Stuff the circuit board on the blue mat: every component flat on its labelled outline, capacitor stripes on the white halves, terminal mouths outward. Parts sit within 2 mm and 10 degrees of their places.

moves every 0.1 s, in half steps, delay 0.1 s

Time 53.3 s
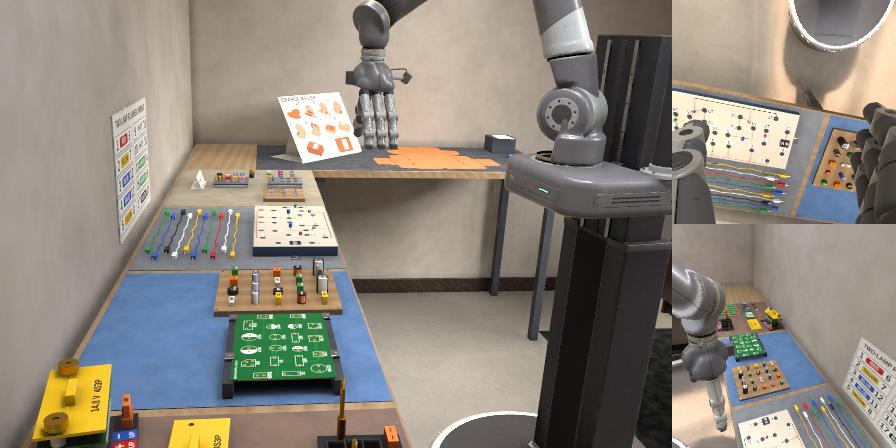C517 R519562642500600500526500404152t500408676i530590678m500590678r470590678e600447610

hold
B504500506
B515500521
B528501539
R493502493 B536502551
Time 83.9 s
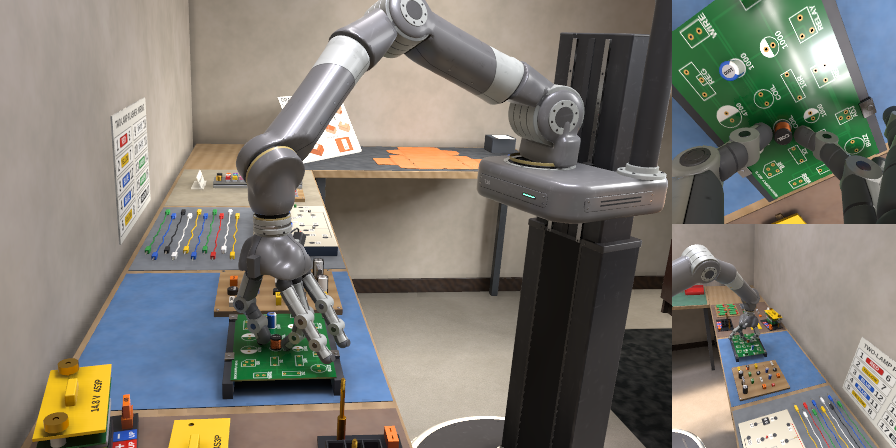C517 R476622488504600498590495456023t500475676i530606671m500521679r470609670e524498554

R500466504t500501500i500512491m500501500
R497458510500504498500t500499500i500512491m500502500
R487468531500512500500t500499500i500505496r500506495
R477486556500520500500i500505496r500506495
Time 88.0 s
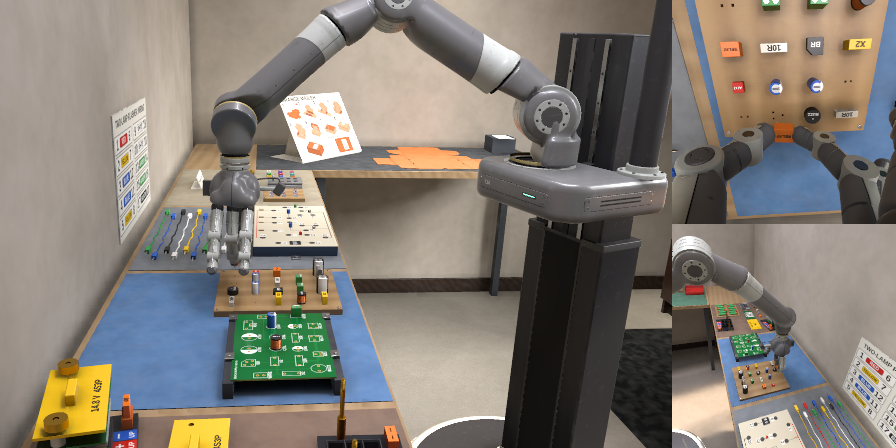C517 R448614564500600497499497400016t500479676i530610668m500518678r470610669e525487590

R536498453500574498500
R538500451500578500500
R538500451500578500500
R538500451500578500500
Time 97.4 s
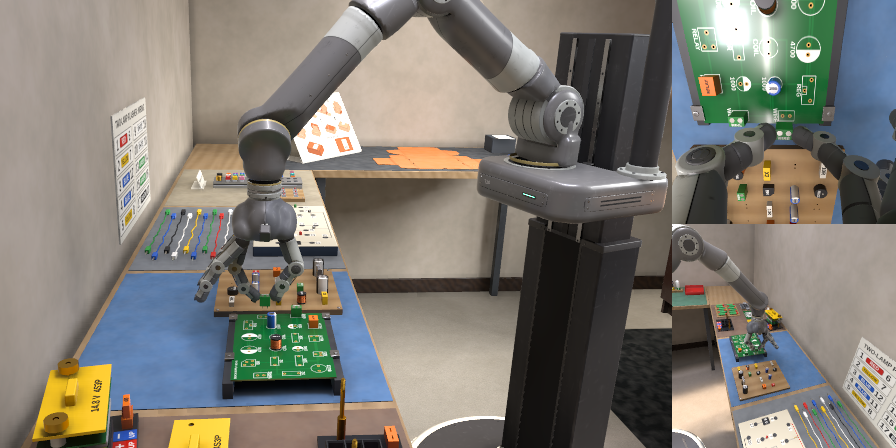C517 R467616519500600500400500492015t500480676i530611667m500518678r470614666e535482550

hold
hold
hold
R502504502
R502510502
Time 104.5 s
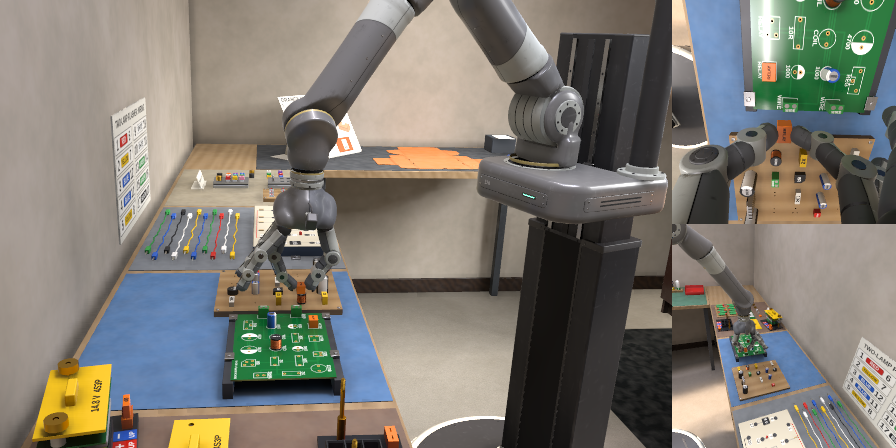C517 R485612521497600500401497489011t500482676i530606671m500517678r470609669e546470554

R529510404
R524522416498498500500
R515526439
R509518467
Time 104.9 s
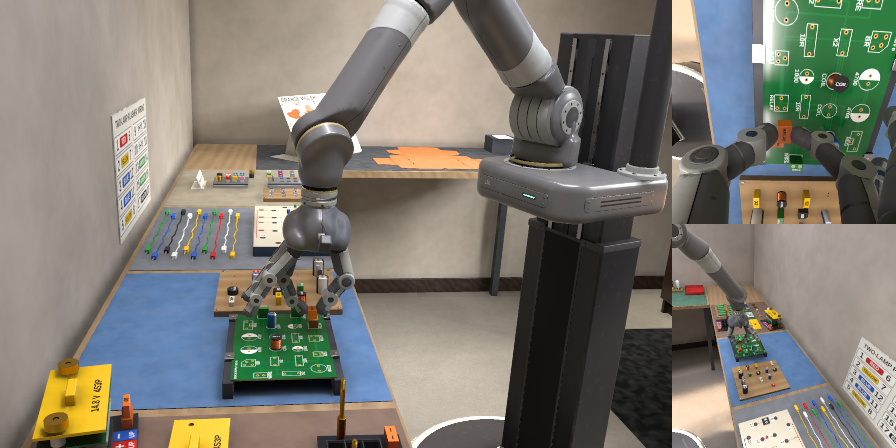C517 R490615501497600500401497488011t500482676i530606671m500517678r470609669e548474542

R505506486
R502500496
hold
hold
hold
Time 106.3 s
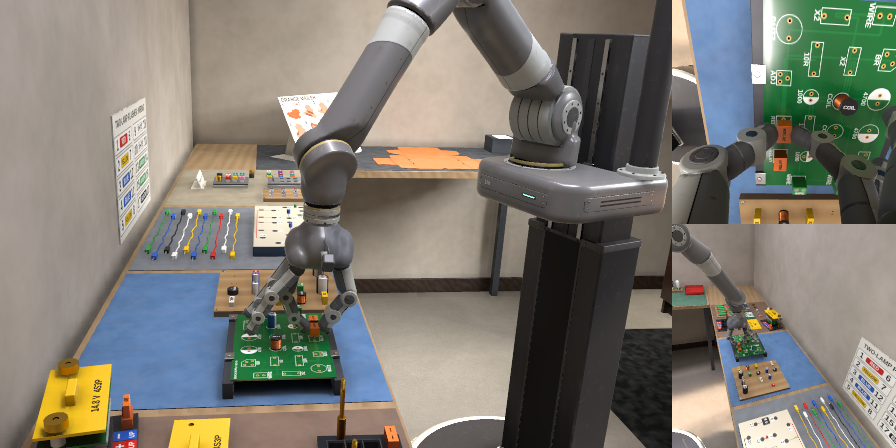C517 R491620498497600500401497489011t500482676i530606671m500517678r470609669e547478538

R500502500
hold
hold
R500504500
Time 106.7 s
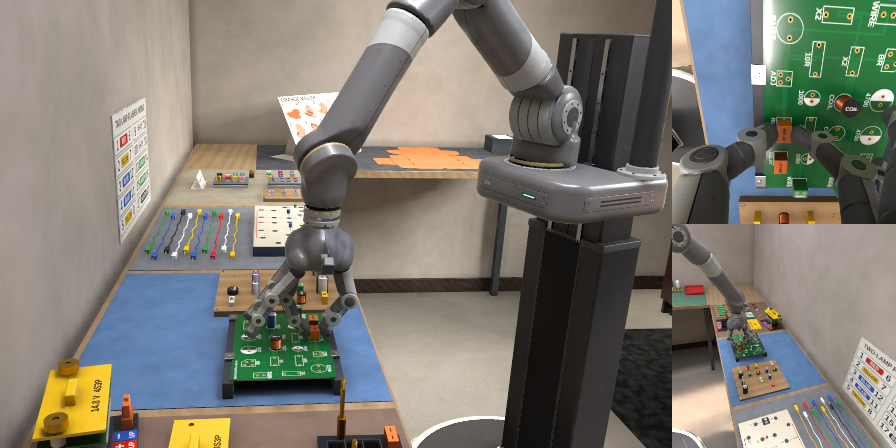C517 R491621498497600500401497489011t500482676i530606671m500517678r470609669e547479537

R500506500t500504498m500494498r500503498
R500504500t500501499m500498499r500501499
R500502500t500499500m500501500r500499500
Rt500498500m500502500r500499501
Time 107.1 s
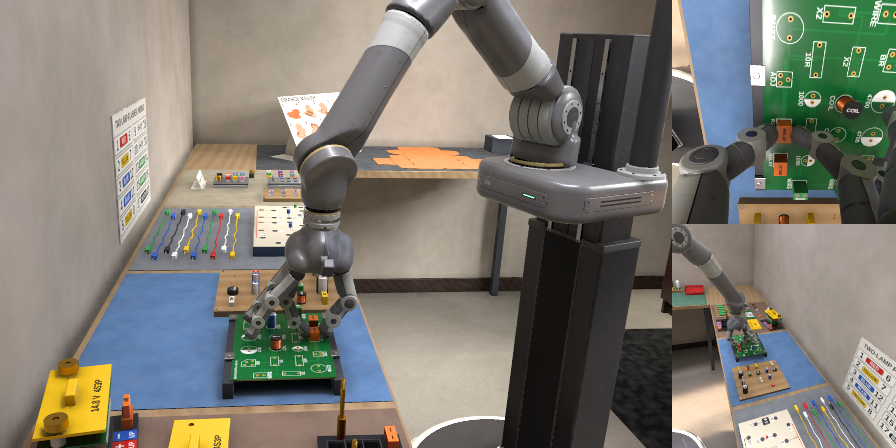C517 R491622498497600500401497489012t500481676i530606671m500517679r470611669e547479537

Rt500497500m500503500
Rt500496500m500504500
Ri500501499m500503500r500501500
Ri500510494m500501500r500508494
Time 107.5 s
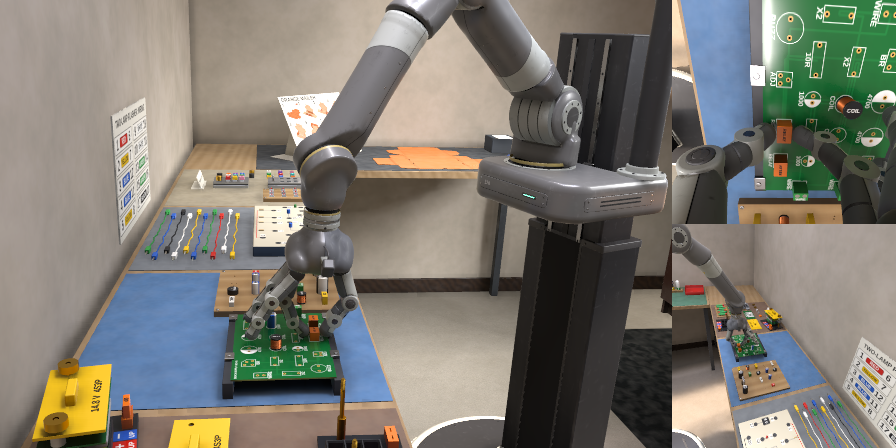C517 R491622498497600500401497489018t500479676i530606671m500520679r470610669e547479537

R500498500i500514491r500509493
R500492500i500514490r500506495
R500484500i500509493r500505496
R500470502i500505495r500505496
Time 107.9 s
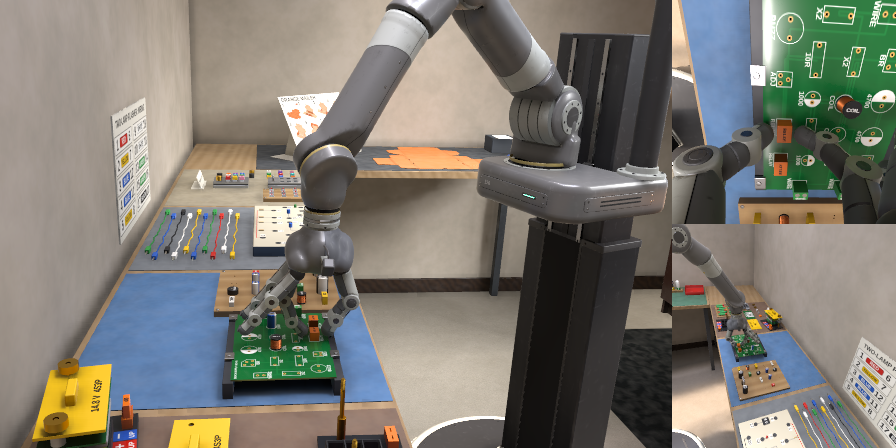C517 R491622498497600500401497489021t500477676i530619662m500521679r470615665e547479537

R499458506500502500500t500499500i500504496m500501500r500506495
R498466524500508500500r500505496
R492482541500512500500r500505496
R488494565500520500500m500501499
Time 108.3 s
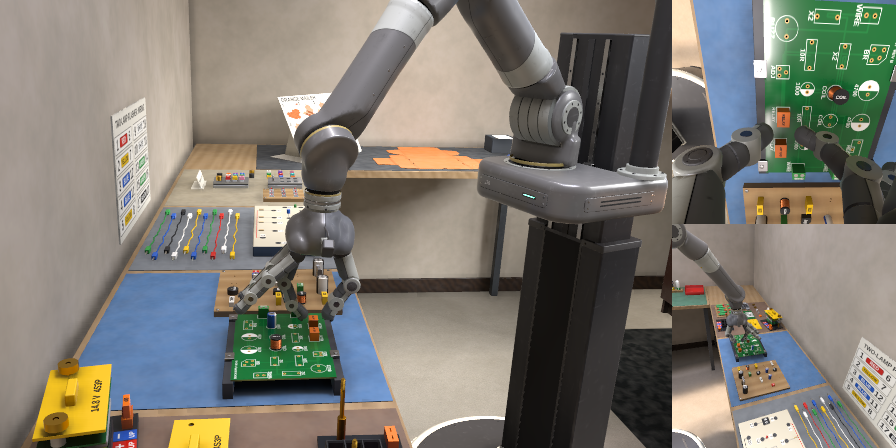C517 R491614500496600500400496492022t500476676i530624657m500522679r470619662e550474540

R484498585500528500500r500505496
R484500595500530500500
R481498597500530500500
R483500597500530500500
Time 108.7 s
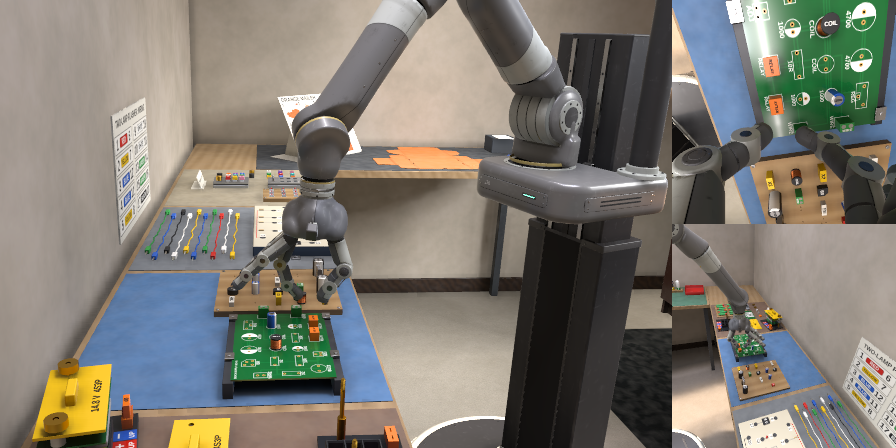C517 R488614518496600500401496511023t500476676i530624657m500522678r470623658e549470547

R486500595500530500500
R486502585502528500500
R488510569502522500500
R492526543500514500500
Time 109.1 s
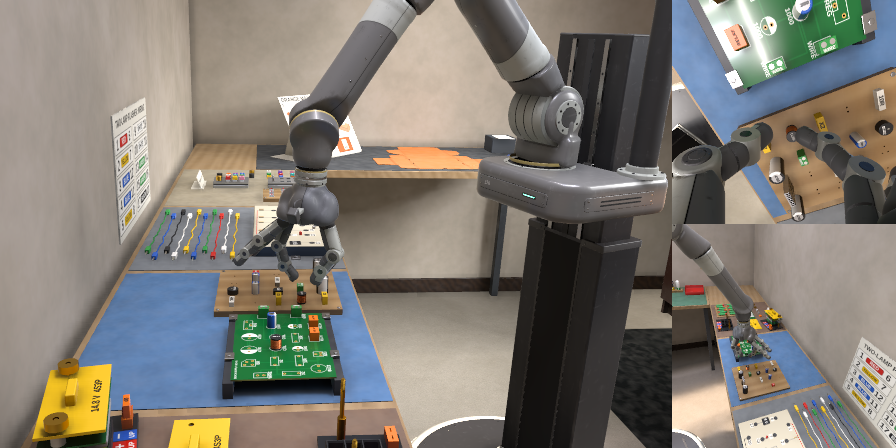C517 R485614539496600501406496533023t500476676i530624657m500523678r470625657e548468555

R496540524500506500500
R499548508
R500548500
R500534500
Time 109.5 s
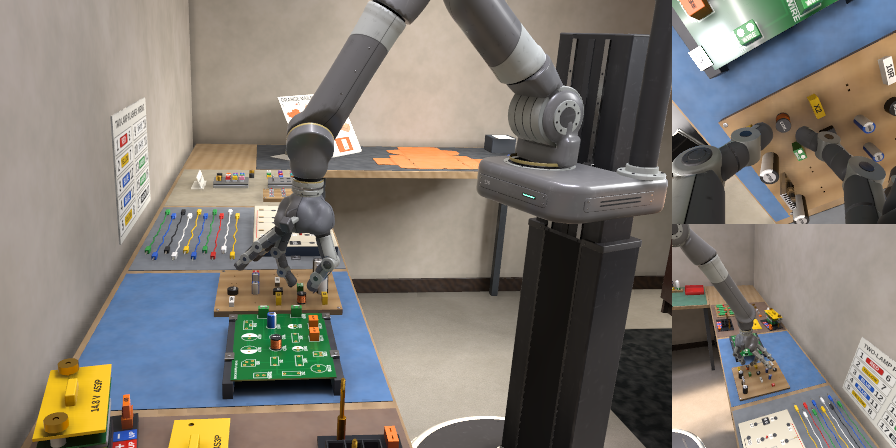C517 R483623545496600502408496540023t500476676i530624657m500523678r470625657e541474555

R500518500
R500506500
hold
hold
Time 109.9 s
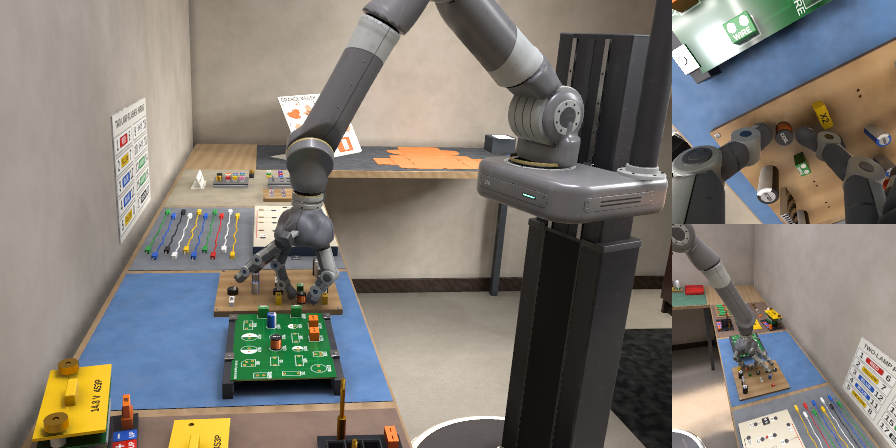C517 R483627545496600502408496540023t500476676i530624657m500523678r470625657e540475555

Rt500505499m500497500
Rt500506499m500496500
hold
Rt500505500m500496500
Rt500500501m500499500
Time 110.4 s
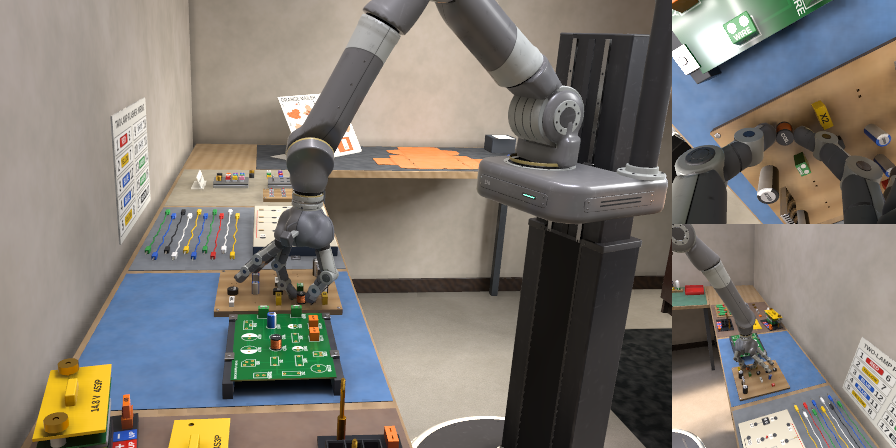C517 R483627545496600502408496540016t500480676i530624657m500520678r470625657e540475555

Rt500502499i500497503m500495498r500497503
Ri500493506m500494498r500493506
R500494500t500505498i500493506m500493498r500493506
R500482500i500492506r500493505
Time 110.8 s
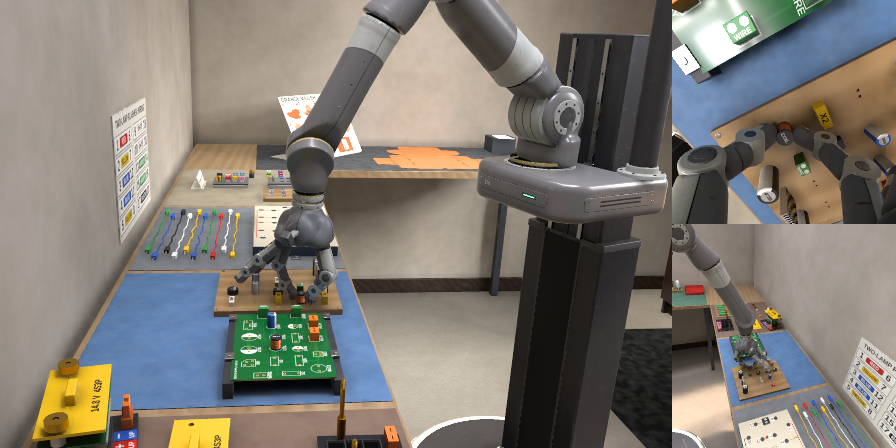C517 R483627545496600502408496540015t500481676i530622659m500519678r470622659e540475555

R500460500i500492506r500494505
R500440496i500492506r500493505
R496434480i500492505r500493505
R492440459r500498502e529478494
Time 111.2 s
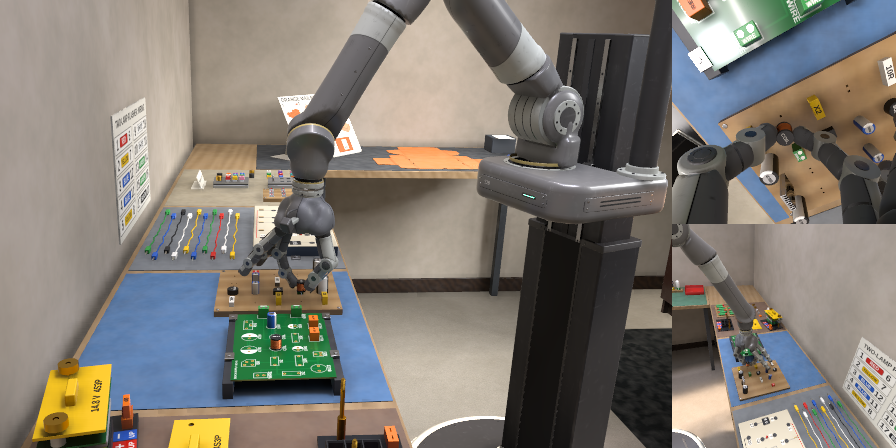C517 R483618545496600501408496540014t500481676i530612667m500519678r470614666e544470556

R488460433r500498501e516496479
R484482412i500498501e504514460
R481496398e496526449
R481500394r500497501e492532449
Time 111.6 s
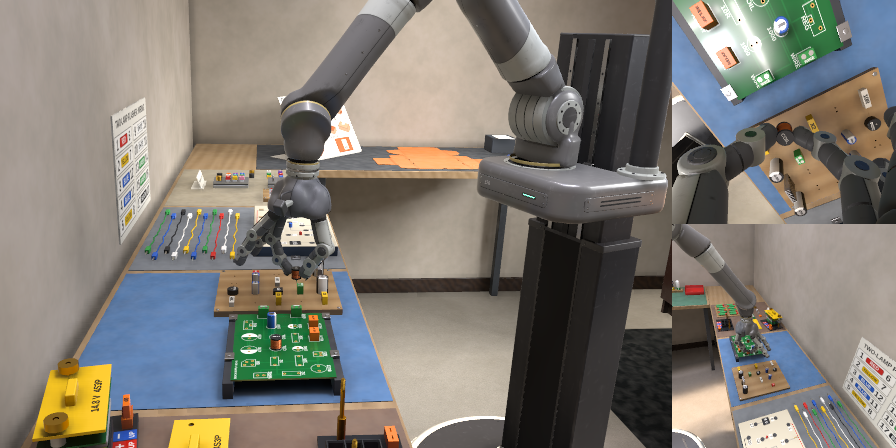C517 R480609528496600502408496539014t500481676i530606670m500519678r470609669e548471548

R481504396
R481510400r500497502
R483524414
R488536435
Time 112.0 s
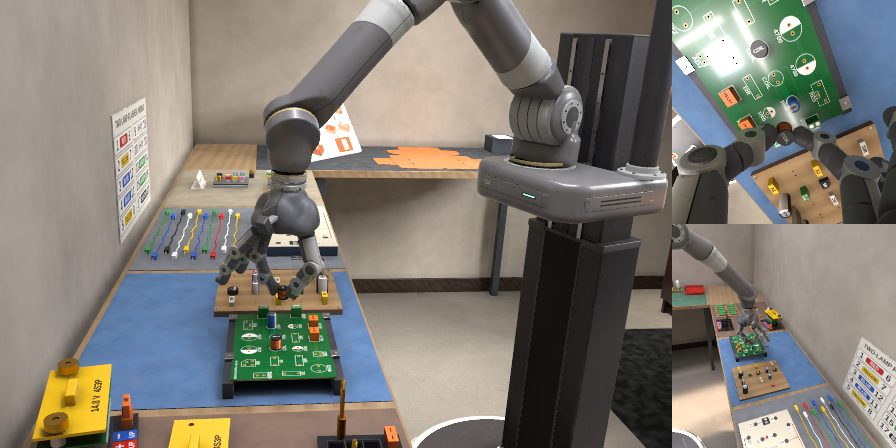C517 R476610508497600502408496540014t500481676i530606670m500519678r470607670e546477540

R493532465
R497522486
hold
R500502500
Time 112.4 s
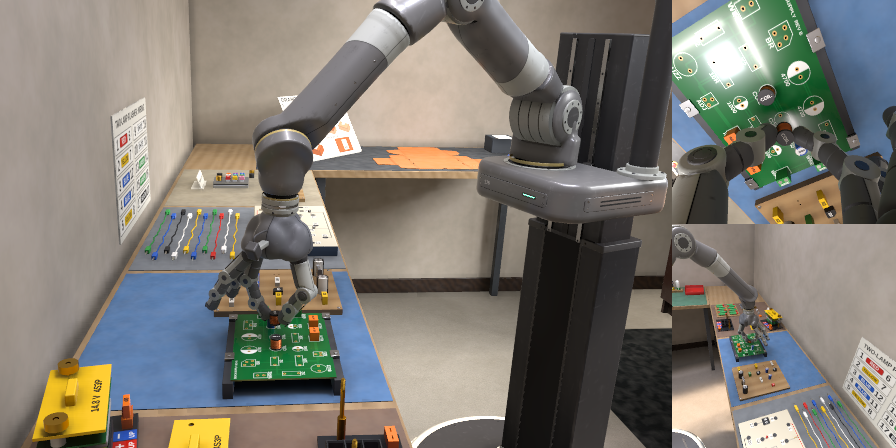C517 R475617498496600502408496540014t500481676i530606670m500519678r470606671e544485534

hold
hold
R500504502500502500500
R502510500
R502512500500502500500
